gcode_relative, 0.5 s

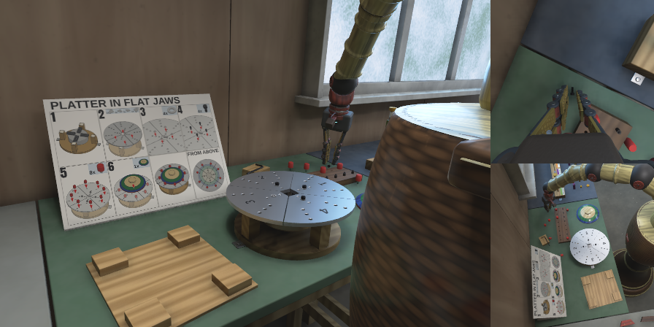R 771 -369 857, 19 -11 -98, -81 -59 -9, 18. Camera -98 412 1202, 85 -43 -32, -44 -90 3

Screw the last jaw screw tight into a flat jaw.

G91 G1 X2.6 Y-1.5 Z-14.1 A0.1 B0.1 C-3.7 S18.0
